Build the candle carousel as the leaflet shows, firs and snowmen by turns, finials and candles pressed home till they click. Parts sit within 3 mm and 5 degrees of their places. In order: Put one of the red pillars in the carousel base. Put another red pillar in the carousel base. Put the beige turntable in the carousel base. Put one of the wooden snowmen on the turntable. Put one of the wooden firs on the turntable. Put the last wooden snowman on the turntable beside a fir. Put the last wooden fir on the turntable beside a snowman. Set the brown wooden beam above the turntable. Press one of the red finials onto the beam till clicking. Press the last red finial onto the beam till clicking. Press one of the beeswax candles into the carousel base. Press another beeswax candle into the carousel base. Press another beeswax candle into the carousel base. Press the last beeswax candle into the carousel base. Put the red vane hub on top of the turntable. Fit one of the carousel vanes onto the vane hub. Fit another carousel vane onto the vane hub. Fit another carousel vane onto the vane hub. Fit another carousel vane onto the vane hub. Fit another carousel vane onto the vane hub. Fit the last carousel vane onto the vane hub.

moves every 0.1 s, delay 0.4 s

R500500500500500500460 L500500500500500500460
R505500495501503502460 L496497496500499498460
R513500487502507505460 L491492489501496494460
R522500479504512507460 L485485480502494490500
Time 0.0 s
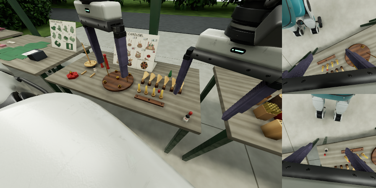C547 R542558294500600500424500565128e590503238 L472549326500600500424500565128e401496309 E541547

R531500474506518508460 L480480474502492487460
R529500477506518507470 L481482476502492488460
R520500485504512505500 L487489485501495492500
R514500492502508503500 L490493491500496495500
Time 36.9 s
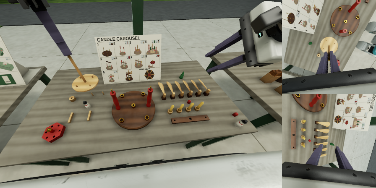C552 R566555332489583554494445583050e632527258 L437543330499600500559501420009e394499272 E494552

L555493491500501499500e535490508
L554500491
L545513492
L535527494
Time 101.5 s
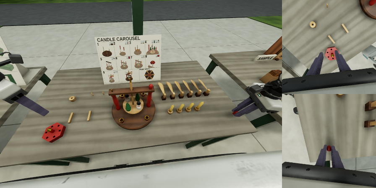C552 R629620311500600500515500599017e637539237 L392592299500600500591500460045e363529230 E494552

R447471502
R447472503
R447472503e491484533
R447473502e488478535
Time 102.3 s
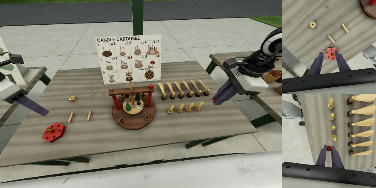C552 R585593313501600500515500599017e634532254 L392593299500600500591500459045e363529230 E494552

R445477503
R445477503e462475534
R444478503e459474530
R444479503
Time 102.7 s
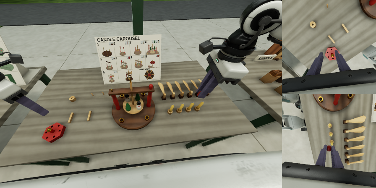C552 R560581314501600500515500599017e625521272 L392592299500600500591500459045e363529230 E494552

R444480503
R443481503
R443483503
R443485502e447485513
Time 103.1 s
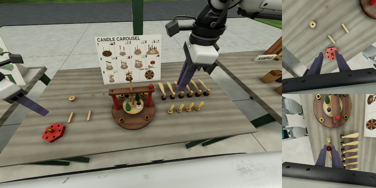C552 R535571315501600500515500599017e608510288 L392592299500600500591500459045e363529230 E494552

R442488503e445487509
R441491503
R441496503
R442504503
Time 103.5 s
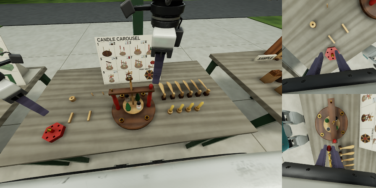C552 R510563317501600499515500599017e585502298 L392592299500600500591500459045e363529230 E494552

R445513503
R457526503
R471536503
R485534503
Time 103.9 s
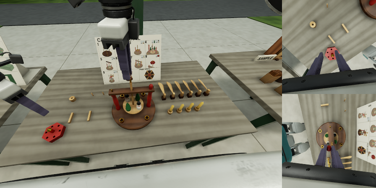C552 R484560318501600499515501599017e559499301 L392592299500600500591500459045e363529230 E494552

R496526502
R500513500
R501504500500501500500
hold
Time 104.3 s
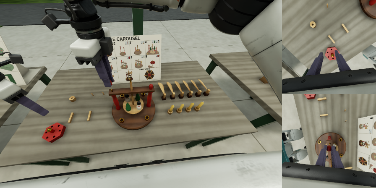C552 R467572318501600500515500599017e540505301 L392592299500600500591500459045e363529230 E494552

hold
hold
R501501501
R502503501
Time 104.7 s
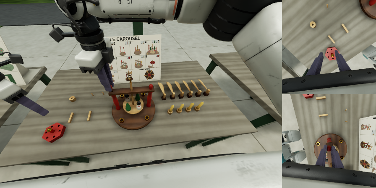C552 R466577318500600500516500599017e539508302 L392592299500600500591500459045e363529230 E494552

R502505501
R501505500
R500505500
R500505500
R500506500
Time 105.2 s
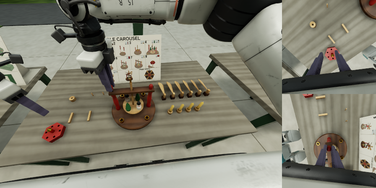C552 R467578319500600500516500599017e540509303 L392592299500600500591500460045e363529230 E494552

R500506500
R500506500
R500506500
R500509500
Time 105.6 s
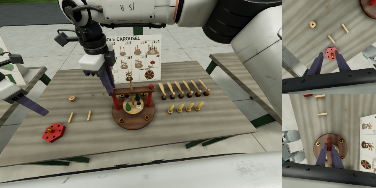C552 R467580319500600500516500599017e540510303 L392592299500600500591500459045e363529230 E494552

R500500501
hold
hold
R501500500
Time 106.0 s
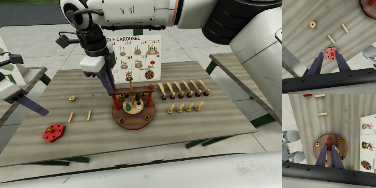C552 R467581319500600500516500599017e540510304 L392592299500600500591500459045e363529230 E494552

hold
hold
R501500500500500500512
hold
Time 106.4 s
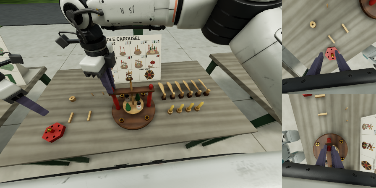C552 R467581319500600500516500599017e540510303 L392592299500600500591500459045e363529230 E494552

R501500500500500499500
hold
R500499499
R500491499
R500480499
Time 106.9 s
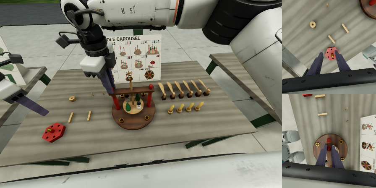C552 R467581319500600500516500599018e540510303 L392592299500600500591500459045e363529230 E494552

R503478496500499500500
R508483490500498500507
R518490479500496500500
R528497469500494500500
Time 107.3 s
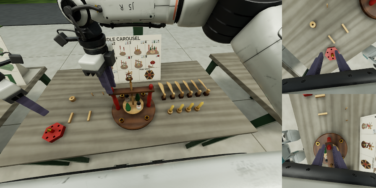C552 R467578319501600500516500599029e540510303 L392592299500600500591500459045e363529230 E494552

R537503465499492500500
R542508466499491500500
R546512471499491500500
R549515476499490500500
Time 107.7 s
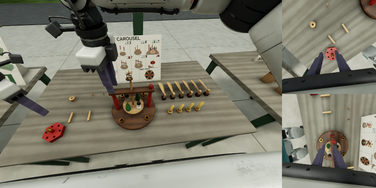C552 R473572312501600501511499599029e545505302 L392592299500600500591500459045e363529230 E494552

R552518485499490500500e549508496
R553520494499489499500
R552522504499489499500
R551522513499490499500
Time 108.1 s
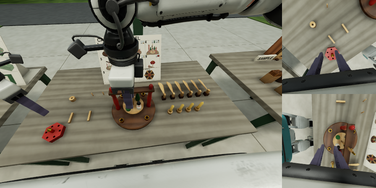C552 R492576298500600501497499600036e564504303 L392592299500600500591500459045e363529230 E494552

R548522520499491499500
R545522525499491500500
R541523529500492500500e533518482
R537523531500493499500
